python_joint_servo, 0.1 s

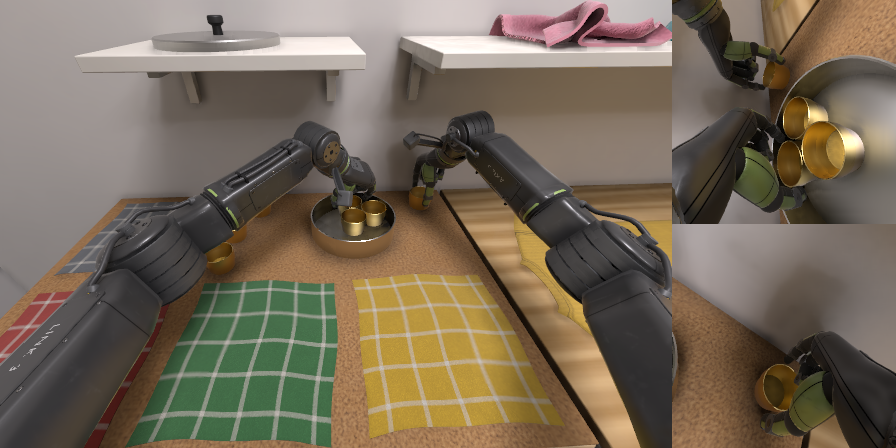R joints 82 27 -59 49 -122 69 -162, 715 -255 841, 0 5 -100, 100 1 0, 48, tips 15 4 124, 15 90 125, 6 44 74, -10 40 66, -22 39 59. L joints 85 0 -70 49 68 -58 -31, 673 -71 851, 41 15 -90, -34 94 0, 42, tips 15 -8 124, 15 -86 125, 6 -44 74, -10 -41 64, -22 -40 59. Torso joints 240. Base. Head -3 38. Camera 110 -6 1222, 79 -4 -62, -5 -100 0
right.servo_j([1.436, 0.463, -1.036, 0.848, -2.128, 1.202, -2.833])
right.gripper.move(0.048)
right.move_thumb(0.015, 0.004, 0.124)
right.move_index(0.015, 0.090, 0.125)
right.move_middle(0.006, 0.044, 0.074)
right.move_ring(-0.010, 0.040, 0.066)
right.move_little(-0.022, 0.039, 0.059)
left.servo_j([1.489, 0.001, -1.216, 0.862, 1.180, -1.016, -0.545])
left.gripper.move(0.042)
left.move_thumb(0.015, -0.008, 0.124)
left.move_index(0.015, -0.086, 0.125)
left.move_middle(0.006, -0.044, 0.074)
left.move_ring(-0.010, -0.041, 0.064)
left.move_little(-0.022, -0.040, 0.059)
torso.move(0.240)
base.move(0.000, 0.000, 0.000)
head.move(-0.052, 0.663)

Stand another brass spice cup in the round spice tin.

right.move_thumb(0.015, 0.003, 0.124)
right.move_index(0.015, 0.091, 0.125)
right.move_ring(-0.010, 0.041, 0.065)
right.move_little(-0.021, 0.039, 0.059)
left.servo_j([1.516, -0.002, -1.202, 0.857, 1.189, -1.044, -0.545])
left.gripper.move(0.045)
left.move_thumb(0.016, -0.006, 0.124)
left.move_index(0.015, -0.087, 0.125)
left.move_middle(0.006, -0.043, 0.074)
left.move_ring(-0.010, -0.041, 0.066)
left.move_little(-0.021, -0.040, 0.059)
